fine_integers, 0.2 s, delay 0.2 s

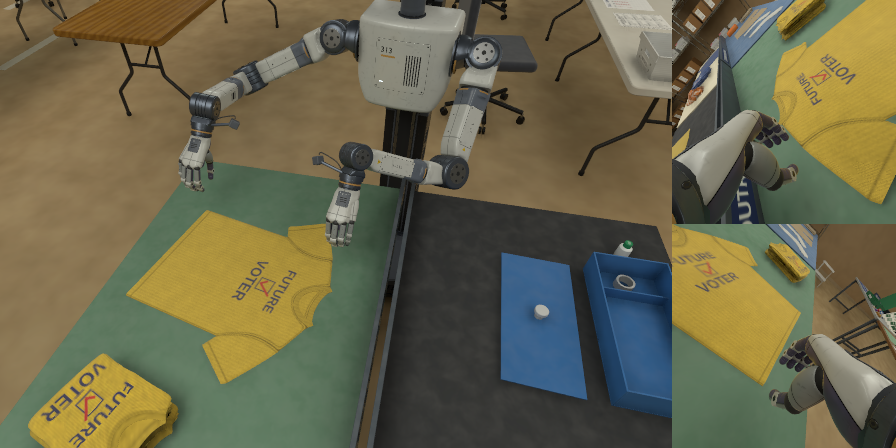R 553 -475 919, -1 0 -100, 100 0 -1, 43, tips 15 19 124, 21 77 125, 4 79 125, -12 80 122, -27 82 109. L 590 -36 887, -1 0 -100, -100 0 1, 41, tips 15 -21 123, 21 -77 126, 4 -78 125, -12 -80 122, -28 -82 109. Camera 1369 254 1769, -66 -25 -71, -35 94 0
55302,-47453,91933,-22152,-22159,81,4331,1516,1941,12428,2100,7693,12508,407,7852,12521,-1242,7998,12173,-2729,8177,10940,58954,-3580,88736,22151,-22216,-83,4127,1532,-2109,12349,2094,-7652,12552,414,-7820,12525,-1242,-7993,12163,-2760,-8169,10941

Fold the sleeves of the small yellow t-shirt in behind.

60769,-47493,88051,-22624,-21789,8,4948,1519,1454,12431,2098,7905,12506,407,7878,12532,-1245,7980,12170,-2712,8258,10896,63905,-4225,86937,21762,-22673,10,4947,1469,-1462,12422,2094,-7893,12515,414,-7953,12588,-1245,-7947,12161,-2740,-8248,10896
